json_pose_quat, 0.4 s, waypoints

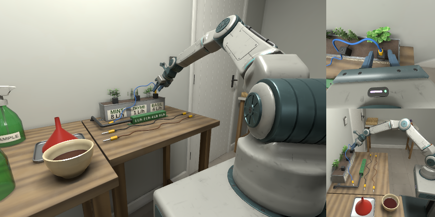R 826 -114 1002, 68 24 -69, 33 -94 0, 41. Base. Camera -54 315 1117, 85 -46 -24, -48 -88 0
{"arm": {"position": [0.826, -0.114, 1.002], "rotation": [0.065, -0.907, -0.153, -0.386], "gripper": 0.041}, "base": [0.000, 0.000, 0.000]}

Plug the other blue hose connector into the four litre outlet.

{"arm": {"position": [0.763, -0.073, 1.011], "rotation": [0.103, -0.949, -0.027, -0.296]}, "base": [0.001, 0.000, 0.000]}
